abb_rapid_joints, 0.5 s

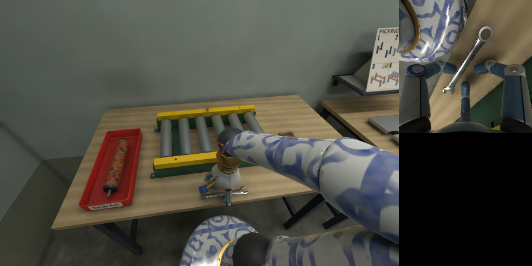R joints -44 -21 -31 143 -13 57 22, 272 20 12, -1 0 -100, 100 -1 -1, 36, tips 0 -26 133, 22 13 133, -23 13 133. Torso joints 350. Base. Camera 21 139 558, 71 -10 -70, -14 -99 0
MoveAbsJ [-43.6,-21.3,-31.1,143.3,-13.0,56.7,22.3], vmax, fine, tool0;
g_MoveTo 36.0;
Set_thumb [0.0,-26.4,132.9];
Set_index [22.1,12.6,132.6];
Set_middle [-22.6,13.2,132.8];
Set_torso [350.1];
Set_base [0.0,0.0,0.0];

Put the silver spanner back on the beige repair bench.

MoveAbsJ [-42.7,-27.3,-26.0,131.9,-12.0,74.2,23.5], vmax, fine, tool0;
g_MoveTo 36.4;
Set_thumb [0.0,-25.5,133.3];
Set_index [23.1,13.0,132.7];
Set_middle [-23.6,12.8,132.7];
Set_base [0.0,-0.1,0.0];
